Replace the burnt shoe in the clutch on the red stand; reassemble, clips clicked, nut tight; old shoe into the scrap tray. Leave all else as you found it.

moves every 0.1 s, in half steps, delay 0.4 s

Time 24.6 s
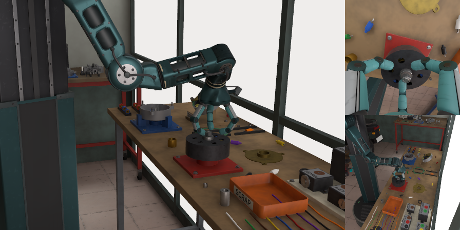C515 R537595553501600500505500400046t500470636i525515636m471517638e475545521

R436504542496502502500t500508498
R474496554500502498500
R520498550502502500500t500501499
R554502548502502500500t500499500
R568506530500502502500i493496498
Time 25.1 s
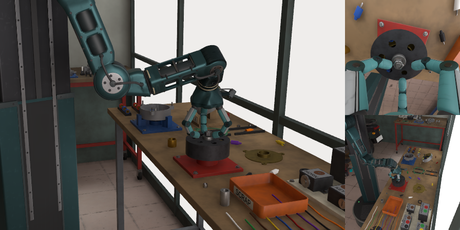C515 R527595551500600500501500400043t500469637i526515636m474515636e464550519

R560504494
R534496456500502500500i499500500
R512494426500504496500
R492496420
R464502448502502500500m504497499
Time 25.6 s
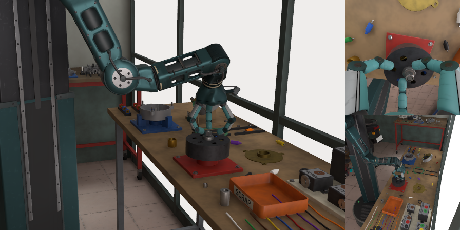C515 R537596558498600500498500400045t500470636i526515636m472516636e473546522

R448504494500504500500m501499500
R432506528
R434506548496500504500t500506498
R474496556500502500500
R522498548t500501500
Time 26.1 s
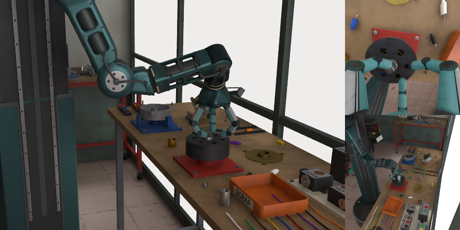C515 R535594546502600502493502400046t500465638i526515636m474515636e467549518

R558502544502502500500
R568506520i493496498
R558502488500502500500
R528496452500504500500
R508494426500504496500i501500500
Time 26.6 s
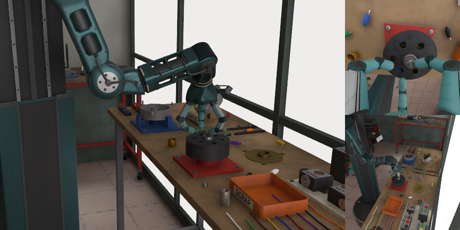C515 R533595557500600500491500400044t500470636i528516637m474515636e467548522

R484498428502502498500m506496498
R460502456502502500500
R446504498498504500500
R436506528
R460506536
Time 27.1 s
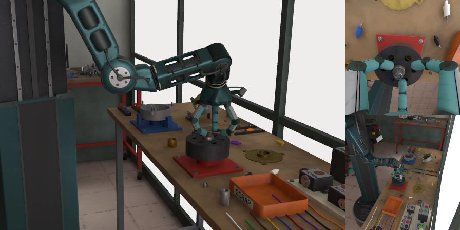C515 R536595547501600501488501401044t500470637i526515636m473516637e470548519

R514496526500500500500t500504498m499500500
R534498512t500501499
hold
hold
Rt500499501
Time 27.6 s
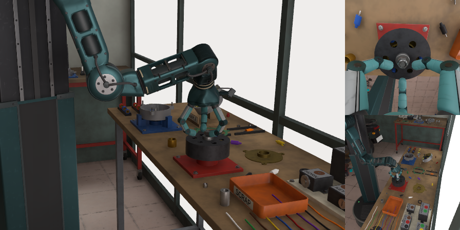C515 R531594552501600500485500401044t500470636i527515637m474515636e465549519

hold
hold
R498498498
R498500498
R498500500
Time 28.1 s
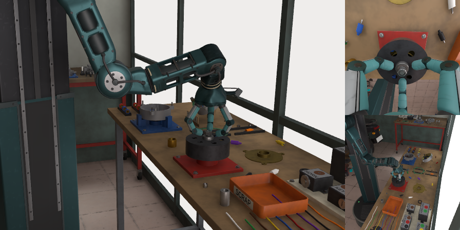C515 R533595552500600500485500401044t500470636i527515637m474515636e467549520

hold
hold
hold
R524502484
R542504468
